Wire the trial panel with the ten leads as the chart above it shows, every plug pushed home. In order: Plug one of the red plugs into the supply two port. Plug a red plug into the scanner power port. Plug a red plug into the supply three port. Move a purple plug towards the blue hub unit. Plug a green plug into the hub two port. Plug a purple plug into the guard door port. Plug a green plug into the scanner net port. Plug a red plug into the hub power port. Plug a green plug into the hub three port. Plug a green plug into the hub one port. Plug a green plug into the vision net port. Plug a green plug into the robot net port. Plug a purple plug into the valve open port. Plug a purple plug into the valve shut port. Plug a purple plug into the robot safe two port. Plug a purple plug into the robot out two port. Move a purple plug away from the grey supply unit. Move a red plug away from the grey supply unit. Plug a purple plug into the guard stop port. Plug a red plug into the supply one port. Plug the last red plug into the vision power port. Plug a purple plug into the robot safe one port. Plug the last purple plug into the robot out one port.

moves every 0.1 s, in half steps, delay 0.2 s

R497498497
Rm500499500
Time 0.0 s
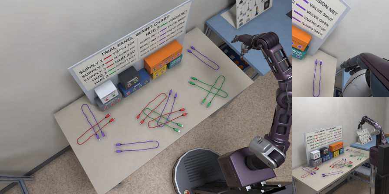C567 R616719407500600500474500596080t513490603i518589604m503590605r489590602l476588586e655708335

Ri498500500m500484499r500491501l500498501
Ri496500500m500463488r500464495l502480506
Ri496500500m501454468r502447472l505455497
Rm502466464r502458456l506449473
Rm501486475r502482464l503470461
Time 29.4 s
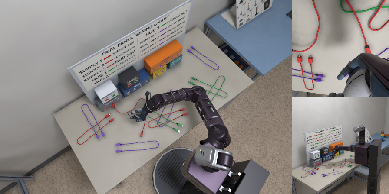C567 R478791337404510475517594471016t512519604i513560605m506537562r492533556l482533550e578781370

R522468463488488507500
R510484481
R503492492496496502500
hold
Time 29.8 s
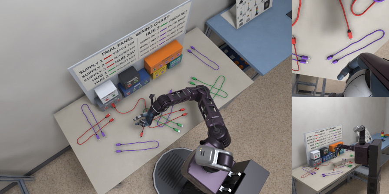C567 R485783328406501465515592463016t512519604i513560605m506537562r492533556l482533550e581781370

hold
hold
B503497500
B511490499
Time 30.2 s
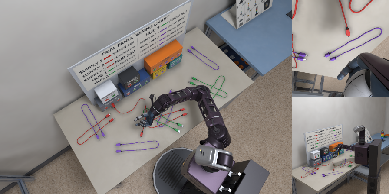C567 R485782327407501464516591462016t512519604i513560605m506537562r492533556l482533550e581781370

B523480499
R497504508500500500500 B533470498
B540464498
B543461498
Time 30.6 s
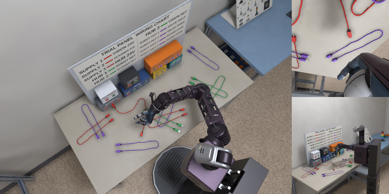C567 R485782332407501464515591462016t512519604i513560605m506537562r492533556l482533550e580781376

B542462498
R500498494 B536467498
B527476498
B516486499
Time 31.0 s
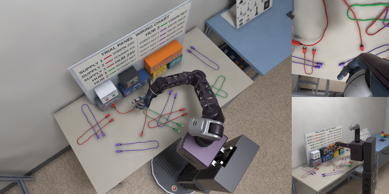C567 R481782360406501465515591462016t512519604i513560605m506537562r492533556l482533550e577781404

hold
hold
hold
hold
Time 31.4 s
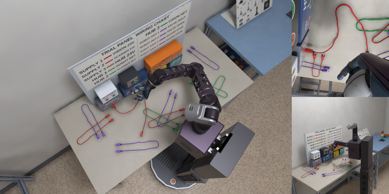C567 R480782367406501465515591462016t512519604i513560605m506537562r492533556l482533550e576781409

hold
hold
hold
hold
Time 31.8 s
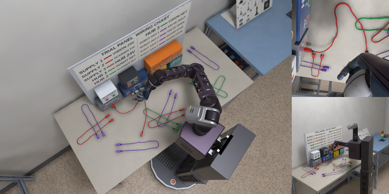C567 R480782367406501465515591462016t512519604i513560605m506537562r492533556l482533550e576781409

R500500494
R498508486496496495500
R495524465489488485500e478496500
R493540440484480472500e459492500
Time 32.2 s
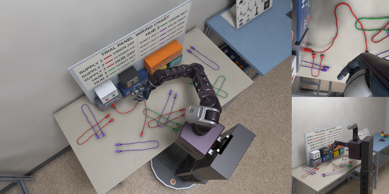C567 R480782367406501465515591462016t512519604i513560605m506537562r492533556l482533550e576781409

R496552415480472461500e440486496
R502562398475466450500e425482492
R512568391476464441500e416474489
R523570393479462433500e407464484
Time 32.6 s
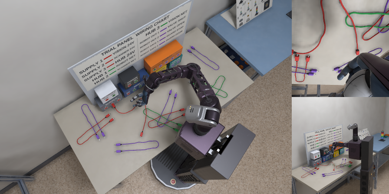C567 R479789356412512453534583457016t512519604i513560605m506537562r492533556l482533550e569780408

R534568404486464428500e406454480
R537560422492470428500e408446475
R537556444497476430500e413442471
R533546465504484436500e419444466
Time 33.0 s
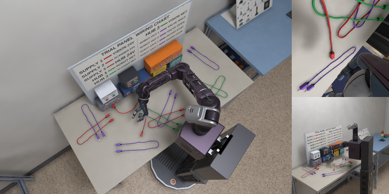C567 R484804336437536431574553460016t512519604i513560605m506537562r492533556l482533550e552774405

R524536484508492445500e433448467
R517528495511496452500e447452470
R508520503509500464500e456460472
R504512505508502477500e470470480
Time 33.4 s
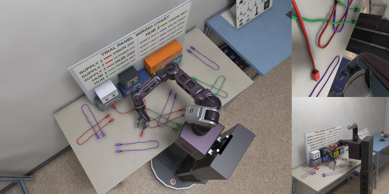C567 R491814328466558426594516470016t512519604i513560605m506537562r492533556l482533550e536763399

R501506502506502489500e485482489
hold
R501500497
hold
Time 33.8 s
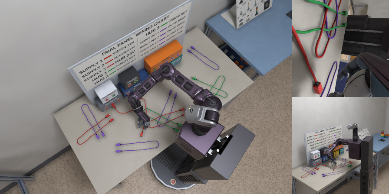C567 R493817329477567430595501470016t512519604i513560605m506537562r492533556l482533550e530757395

hold
R498508490
R496520480499500498500
R492534469
R489542463498500501500
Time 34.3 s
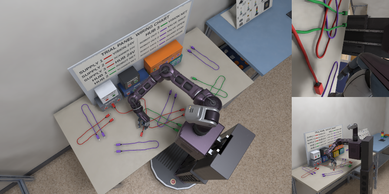C567 R493818328478568430595500470016t512519604i513560605m506537562r492533556l482533550e530757395

R493542466498500501500
R495536478
R498526490
R500516494
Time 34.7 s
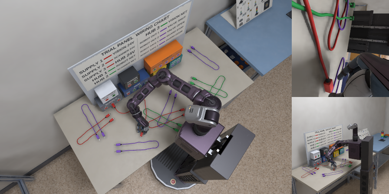C567 R491826322478567429595499470016t512519604i513560605m506537562r492533556l482533550e526763390

R501508497
hold
hold
Rt500505500i499496500
